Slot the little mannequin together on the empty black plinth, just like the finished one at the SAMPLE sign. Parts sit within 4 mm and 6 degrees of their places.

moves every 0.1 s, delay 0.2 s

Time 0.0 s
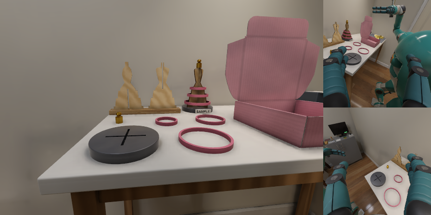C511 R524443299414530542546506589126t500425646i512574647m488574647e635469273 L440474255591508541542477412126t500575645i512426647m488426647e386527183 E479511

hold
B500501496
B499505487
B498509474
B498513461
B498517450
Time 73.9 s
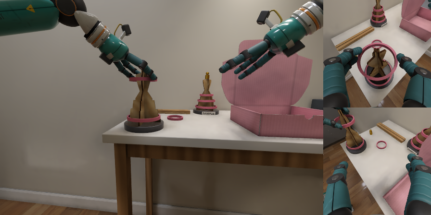C508 R554489346440558556568500573126t500425646i512574647m488574646e631478257 L486491360559556558565510425081t500552646i512460647m488449646e388480293 E508508

L500521500
L500511500
hold
hold
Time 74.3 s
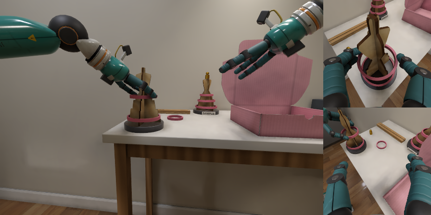C508 R554489346440558556568500573126t500425646i512574647m488574646e631478257 L486504360560555558565509424081t500552646i512460647m488449646e387486291 E508508

L500505500
L500511500499500499500
L500513500
L500512500
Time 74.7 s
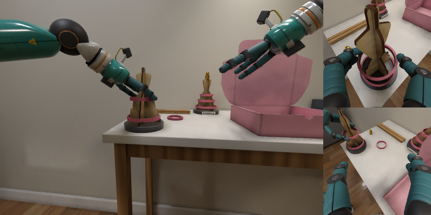C508 R554489346440558556568500573126t500425646i512574647m488574646e631478257 L486505360560555558565510424081t500552646i512460647m488449646e387487291 E508508

L500512500
L500511500
L500506500
hold
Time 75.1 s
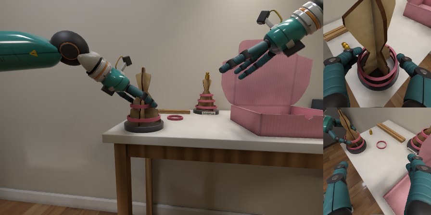C508 R554489346440558556568500573126t500425646i512574647m488574646e631478257 L486511360560555558565508424081t500552646i512460647m488449646e387490290 E508508

hold
Lt500496500m500506500
Lt500501500m500501500
Lt500502500i500498500m500499500
Lt500503500i500497500m500497500
Lt500503500i500495500m500496500
Lt500507500i500488500m500493500
Lt500511500i500479500m500487500
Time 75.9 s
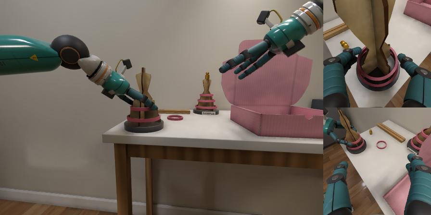C508 R554489346440558556568500573126t500425646i512574647m488574646e631478257 L486513360560555558565508424086t500555646i512458647m488447646e387490289 E508508

Lm500491500
Lm500496500
hold
Lt500499500
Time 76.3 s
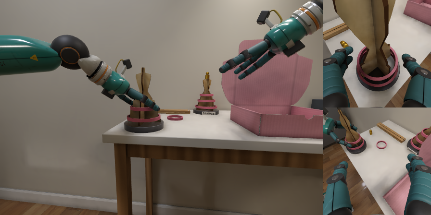C508 R554489346440558556568500573126t500425646i512574647m488574646e631478257 L486513360560555558565508424112t500566646i512438647m488436647e387490289 E508508

hold
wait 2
R493506508500502499500t500509500i500492500m500490501 L493494495
R484513518501505499500t500512500i500488500m500487501 L486487490501501500500
R476518526502508499500t500510499i500489499m500488500 L480483492501502501500
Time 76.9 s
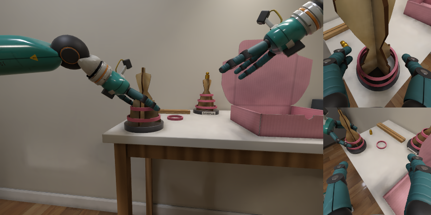C508 R553489347441558556569500573126t500425646i512573647m488574646e631478257 L486512360560555557565508424112t500565646i512437647m488436647e387490289 E508508

R472522531502510498500t500508499i500490499m500490499 L477481499502502501500
R470524535501511497500t500507500i500489500m500489500 L474480507503504502500
R468525536501511497500t500506500i500495500m500495500 L472479514503506502500
R468525536502511498500t500506500i500495500m500495500 L473479519504506502500
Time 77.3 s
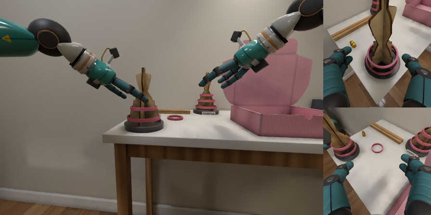C508 R543498359449558564577497564101t500439646i512558647m488557647e624483268 L477505358561555557563511423112t500565646i512437647m488436647e380483284 E508508

R468525536503512498500t500503500i500499500m500499500 L476483521504506502500
R468526536502512497500i500494500m500494500 L482490523504506503500
R469525535502511497500i500498500m500498500 L489497526504505503500
R474523530502509498500t500501500 L497505529504505503500
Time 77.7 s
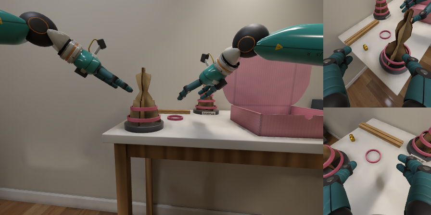C508 R529509375463558573586492550090t500445646i512553647m488552647e607490282 L466497366564554555555518418112t500565646i512437647m488436647e377476280 E508508

R480521524502508498500t500511500i500493500m500493500 L504512531504505503500
R488520517501505499500t500503500i500501500m500501500 L510519535504506503500
R494518510i500501500 L513523538504506503500
R498512505500501500500i500503500 L514523537504505503500
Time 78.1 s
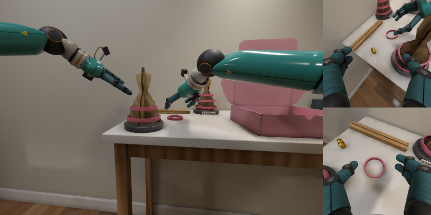C508 R518519388474557578591488539080t500450646i512547647m488547647e588495291 L465500379566554552547525415112t500565646i512437647m488436647e383482287 E508508

L513521533504504503500
L510517525503503502500
L507512516502502501500
L503505509501501501500
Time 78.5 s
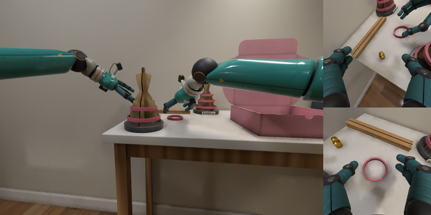C508 R517522390475557578592488538085t500448646i512550647m488550647e584497291 L471509395568554549538531413112t500565646i512437647m488436647e398490299 E508508

hold
L500500500
hold
L500500500
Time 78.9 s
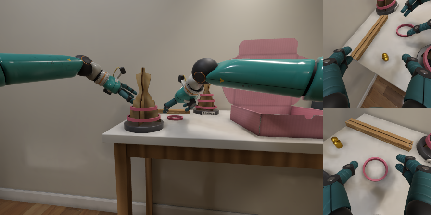C508 R517522390475557578592488538085t500448646i512550647m488550647e584497291 L472511398569554549537532413112t500565646i512437647m488436647e403491302 E508508

R500502500
R499504500
R498506500
R498506501
R499505501
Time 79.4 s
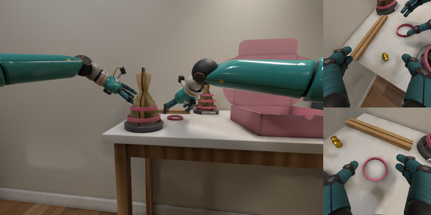C508 R517523390475557578592488538085t500448646i512550647m488550647e584497291 L472511398568554549537533413112t500565646i512437647m488436647e403491302 E508508

R500505501
R500505501
R500505502
R499505502
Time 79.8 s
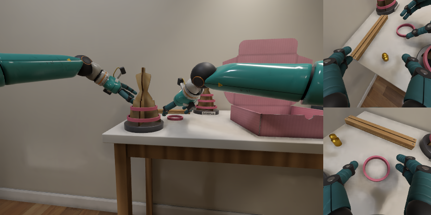C508 R517526390475557578592488538085t500448646i512550647m488550647e583499291 L472511398568554549537533413112t500565646i512437647m488436647e403491302 E508508

R499505501
R500505500
R500505500
R500504501
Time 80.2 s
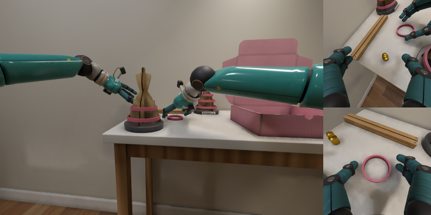C508 R517528391475557578592488538085t500448646i512550647m488550647e582499291 L472511398568554549537533413112t500565646i512437647m488436647e403491302 E508508

R500504501
R500500500
hold
Rt500500499
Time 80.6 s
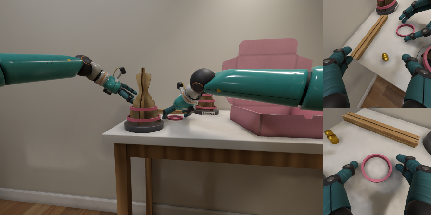C508 R516529391475557578592489538085t500448646i512550647m488550647e582500291 L472511398568554549537533413112t500565646i512437647m488436647e403491302 E508508

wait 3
Rt500501501i500499500m500499500
R500501500t500510501i500491500m500491500
R500502500t500512501i500488500m500488500
Rt500510500i500488500m500488500
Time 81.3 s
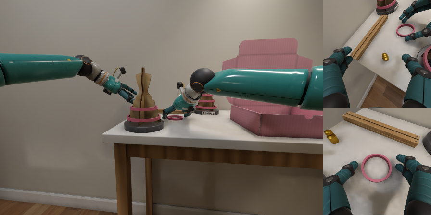C508 R517529391475557578592488538084t500448645i512550647m488550647e582500291 L472511398568554549537533413112t500565646i512437647m488436647e403491302 E508508

Rt500506500i500488500m500488500
Rt500494500i500500499m500499500
Rt500498500i500501500m500498500
Rt500502499i500500499m500497499
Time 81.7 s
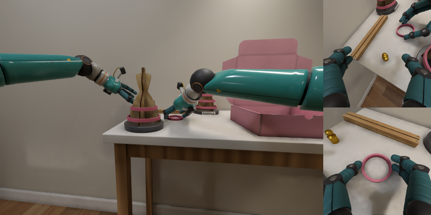C508 R516529391475557578592489538063t500457646i512536647m488539647e582500291 L472511398568554549537533413112t500565646i512437647m488436647e403491302 E508508

Ri500498500
Rt500507499i500494499m500494499
Rt500507500m500493500
R500499500t500507500i500495500m500492500
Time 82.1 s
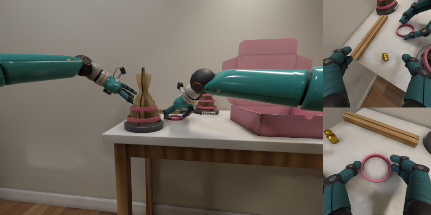C508 R516529391475557578592489538064t500456645i512536646m488539646e582500291 L472511398568554549537533413112t500565646i512437647m488436647e403491302 E508508

R499489499t500507500
R498476496500498500500i500498500m500491499
R494464490501496500500i500498500m500490499
R491458484500494500500
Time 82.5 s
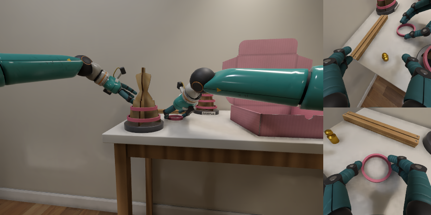C508 R516528390475557578592488538060t500458645i512530646m488539647e582499291 L472511398568554549537533413112t500565646i512437647m488436647e403491302 E508508

R490454481500493500500
R489452479500492500500
R488452478500492500500
R489451479500492500500
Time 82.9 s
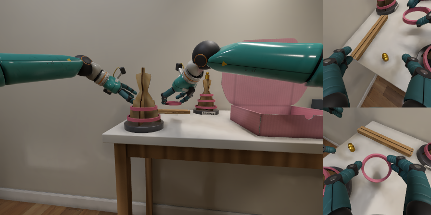C508 R513510384469557576589488545059t500458645i512529646m488539647e587491292 L472511398568554549537533413112t500565646i512437647m488436647e403491302 E508508

R489452479499492500500
R489453480499493500500
R489458482500493500500
R489464483500493500500
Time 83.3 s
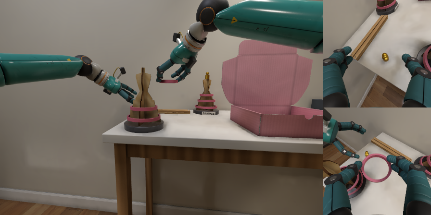C508 R508488374460557572583488555059t500458645i512528646m488539647e589480293 L472511398568554549537533413112t500565646i512437647m488436647e403491302 E508508

R487475485500494500500
R483485487500494500500
R478498488500493500500
R474506489500492500500
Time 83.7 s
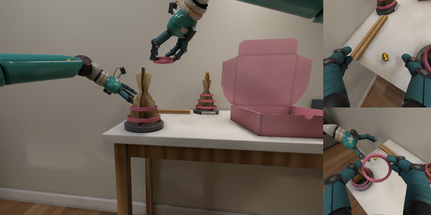C508 R503473367453557568577488563059t500458645i512528646m488539647e588472294 L472511398568554549537533413112t500565646i512437647m488436647e403491302 E508508

R474513491500492500500
R477515493500493500500
R484516495500496500500
R492516497500498500500
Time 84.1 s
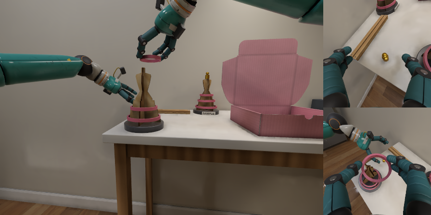C508 R492474362446557562569488571059t500458645i512528646m488539647e584473296 L472511398568554549537533413112t500565646i512437647m488436647e403491302 E508508

R497510499
hold
R500500500
hold
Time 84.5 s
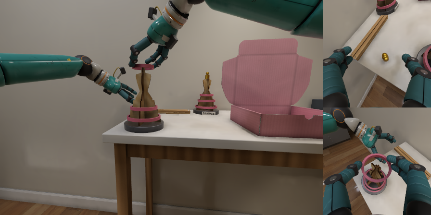C508 R487480360443557560566488574059t500458645i512528646m488539647e582476296 L472511398568554549537533413112t500565646i512437647m488436647e403491302 E508508

R500501500
R500506501501500502500
R501513501501500503500
R501520501
R500525501
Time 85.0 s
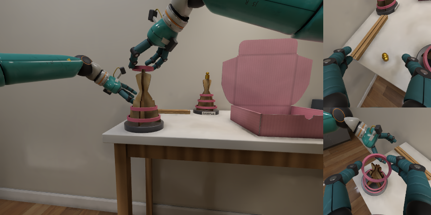C508 R487482360442555560566488574059t500458645i512528646m488539647e583477296 L472511398568554549537533413112t500565646i512437647m488436647e403491302 E508508

R500531500
R500533500
R500528500
R500520500
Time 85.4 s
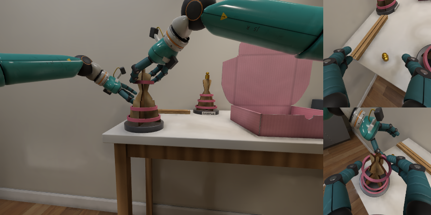C508 R487494360442555560566489574059t500458645i512528646m488539647e584485295 L472511398568554549537533413112t500565646i512437647m488436647e403491302 E508508

R500511500
hold
hold
hold
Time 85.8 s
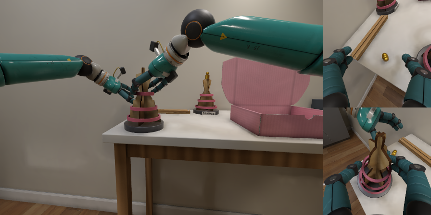C508 R487502360442555560566489574059t500458645i512528646m488539647e585490293 L472511398568554549537533413112t500565646i512437647m488436647e403491302 E508508

R500504500502500499500
R500509499503500499500
R500511499
R500509500501500500500
R500505500
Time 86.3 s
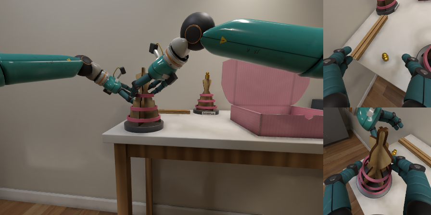C508 R487504360442554561566487574059t500458645i512528646m488539647e585491293 L472511398568554549537533413112t500565646i512437647m488436647e403491302 E508508

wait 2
Rt500503500m500495499
Rt500501500m500500501
Rt500498500i500502500m500502500
Rt500497500i500503500m500503500
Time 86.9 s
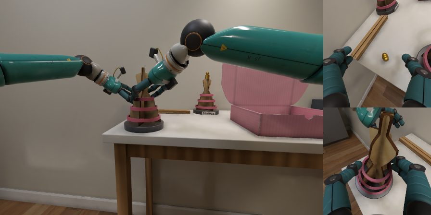C508 R487506360442554562566486574059t500458646i512528646m488539647e585493292 L472511398568554549537533413112t500565646i512437647m488436647e403491302 E508508

Rt500496500i500505500m500503500
Rt500492500i500513501m500507500
Rt500488500i500521501m500511500
Rt500493500m500509499
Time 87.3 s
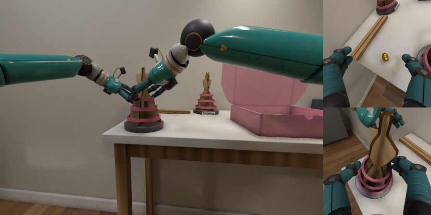C508 R487506360442554562566486574065t500455646i512531646m488542647e586493292 L472511398568554549537533413112t500565646i512437647m488436647e403491302 E508508

Ri500511500
hold
Ri500502500
hold
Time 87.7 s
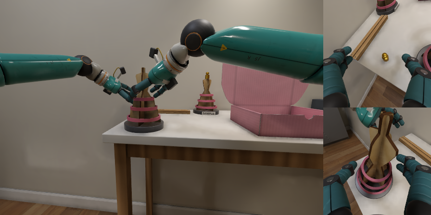C508 R487506360442554562566486574089t500446646i512551647m488552647e586493292 L472511398568554549537533413112t500565646i512437647m488436647e403491302 E508508

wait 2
R506495494 L505506495t500496500i500503500m500504500
R513490488 L509512491501501501500t500488500i500511500m500512500
R520491488 L510515493i500511500m500512500
R525494490 L509515498t500492500i500511500m500512500
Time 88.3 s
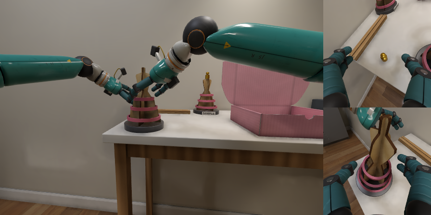C508 R486507358442553561565486574089t500446646i512552647m488553646e584495293 L471516397568554549537533413107t500563646i512438647m488438647e400494301 E508508

R530498495 L505510501t500495500i500511500m500512500
R535503498 Lt500496500i500511500m500512500
R541505499 Lt500494500i500511500m500512500
R545506500 Lt500492500i500512500m500512500
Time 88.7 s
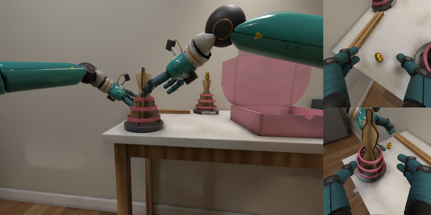C508 R501503355442554562566486574089t500446646i512552647m488553646e597492288 L477518396568554549536534413082t500552646i512453647m488454647e403495301 E508508

R543505500 Lt500491500i500512500m500512500
R537505500 Lt500491500i500512500m500512500
R528504500 Lt500491500i500511500m500505500
R519503500 Lt500488500i500506500m500505500
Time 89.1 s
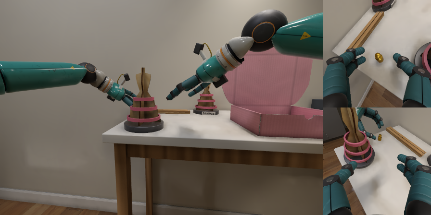C508 R520505355442554562566486574089t500446646i512552647m488553646e611491278 L477518396568554549536534413059t500543646i512467647m488468647e403495301 E508508

R510502500 Lt500488500i500504500m500504500
Lt500495500m500501500
Lt500495499i500506499m500506499
Lt500496500i500501500m500501500
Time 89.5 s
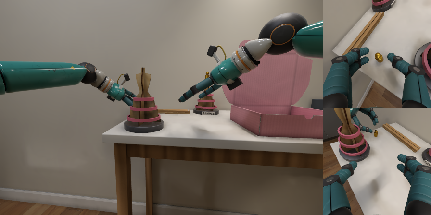C508 R527506354442554561566486574089t500446646i512552647m488553646e617490273 L477518396568554549536534413038t500530646i512475647m488475647e403495301 E508508

L501501500t500494499i500503499m500503499
L503504502t500497500i500498500m500499500
L505508505t500499500
L507510506
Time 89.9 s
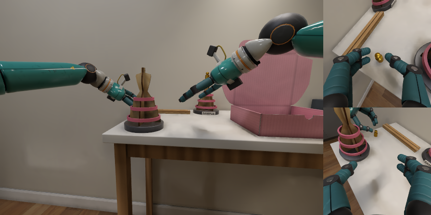C508 R527506355442554561566486574089t500446646i512552647m488553646e617490273 L477518396568554549536534413030t500525645i512478646m488477646e403495301 E508508

L506510505
L505509503
L504509503
hold
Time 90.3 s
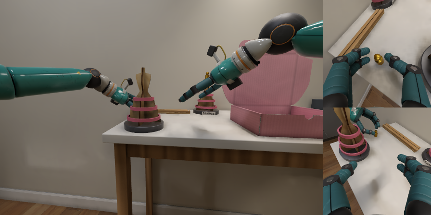C508 R527506355442554561566486574089t500446646i512552647m488553646e617490273 L479523398568554549536534413031t500525645i512476646m488476646e407497302 E508508

L501502500
hold
L500500500
Lt500496500i500504500m500503500
Lt500495500i500505500m500504500
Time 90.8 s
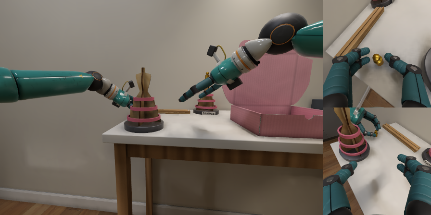C508 R527506355442554561566486574089t500446646i512552647m488553646e617490273 L480525399568554549536534413031t500525645i512476646m488476646e409498303 E508508

Lt500495500
Lt500495500i500505500m500504500
Lt500495500i500505500m500504500
Lt500495500i500505500m500504500
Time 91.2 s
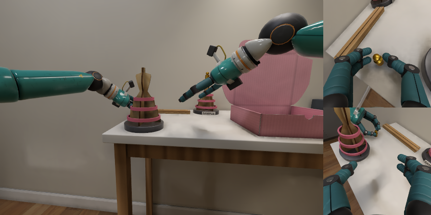C508 R527506355442554561566486574089t500446646i512552647m488553646e617490273 L480525399568554549536534413022t500520645i512481646m488480646e409498303 E508508

Lt500495500i500505500m500504500
Lt500495500i500505500m500504500
Lt500501500i500505500m500499500
Li500505500
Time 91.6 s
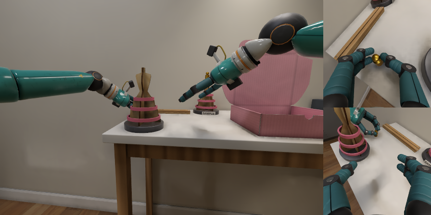C508 R527506355442554561566486574089t500446646i512552647m488553646e617490273 L480524399568554549536534413012t500515646i512486647m488484646e409498303 E508508

Li500505500
Li500505500
Lt500497499i500501499m500501500
Lt500493498i500503498m500504499
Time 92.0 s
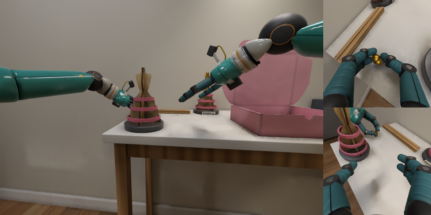C508 R527506355442554561566486574089t500446646i512552647m488553646e617490273 L480524399568554549536534413011t500516646i512492647m488483646e409498303 E508508

Lm500505499
Lt500495498
hold
Li500501500m500505499
hold
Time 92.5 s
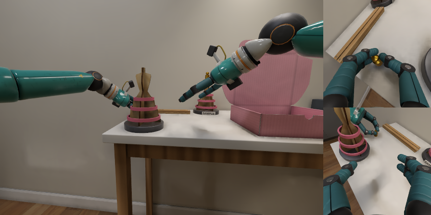C508 R527506355442554561566486574089t500446646i512552647m488553646e617490273 L480524399568554549536534413006t500512645i512495645m488483646e409498303 E508508

L500498500i500501500
L500489499500501500500
L499478496
L498467491501502500500
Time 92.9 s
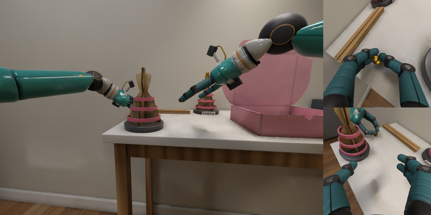C508 R527506355442554561566486574089t500446646i512552647m488553646e617490273 L480524399568554549536534413005t500512644i512496645m488483647e409498303 E508508

L496461485501503500500
L495457482500504499500
L496455480499505499500
L498456478500505500500t500496499i500501500m500506498
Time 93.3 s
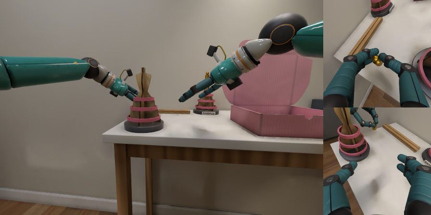C508 R527506355442554561566486574089t500446646i512552647m488553646e617490273 L479511395570554547533535412005t500512644i512496645m488483647e404492302 E508508

L499457475500505500500
L503459472500505500500t500497499
L506461470500506500500t500496499m500507498
L510465467500507500500m500506498
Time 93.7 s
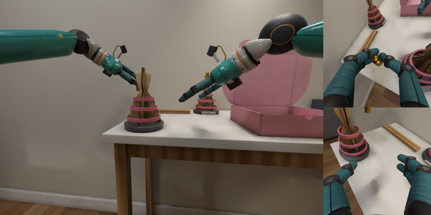C508 R527506355442554561566486574089t500446646i512552647m488553646e617490273 L478492385573554542527534410005t500512645i512496645m488483647e397483300 E508508

L512468466499507500500
L511473470499506500500i500501500m500506498
L510479475500505500500t500494498i500502499m500507498
L507487482500503500500t500495499i500501500m500506498
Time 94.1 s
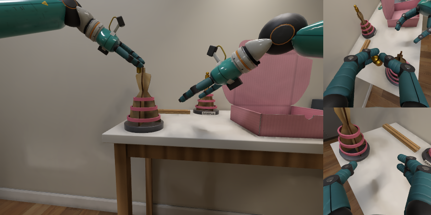C508 R527506355442554561566486574089t500446646i512552647m488553646e617490273 L482476370576554535519534408005t500512645i512497645m488484647e394477298 E508508

L505493487500502499500m500507498
L503501492500502499500t500496498
L502507496
hold
